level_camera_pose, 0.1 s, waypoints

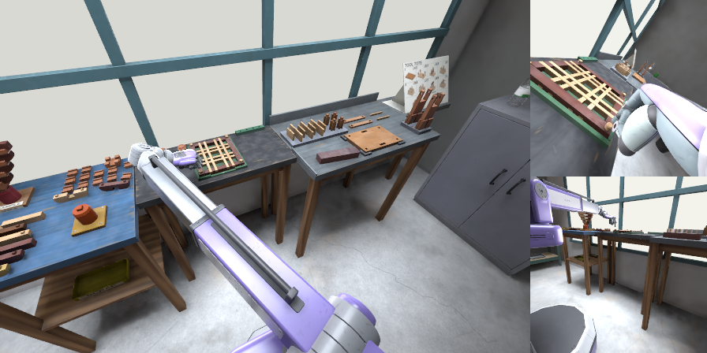R -289 602 703, 22 94 25, 81 -32 49, 0, tips 22 45 80, 18 50 119, 6 36 87, -8 31 78, -19 32 71. Base. Camera 1487, 0 68 73, 100 0 0
R428650426522594525581468549000t500500500i500500500m500500500r500500500l500500500 B500500500

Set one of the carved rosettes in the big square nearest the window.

R428650426521594525581468550000 B554521501
